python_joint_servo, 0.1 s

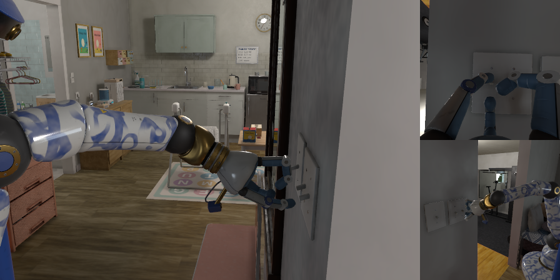R joints -48 11 31 93 -68 55 23, 371 484 1314, 80 33 -50, -12 90 41, 9, tips 0 0 147, 17 10 108, -16 10 108. Torso joints 590. Camera 560 -146 1596, -49 84 -24, 86 50 0
arm.servo_j([-0.830, 0.191, 0.549, 1.629, -1.186, 0.967, 0.401])
arm.gripper.move(0.009)
arm.move_thumb(0.000, 0.000, 0.147)
arm.move_index(0.017, 0.010, 0.108)
arm.move_middle(-0.016, 0.010, 0.108)
torso.move(0.590)

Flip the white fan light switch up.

arm.servo_j([-0.831, 0.234, 0.539, 1.602, -1.213, 0.954, 0.410])
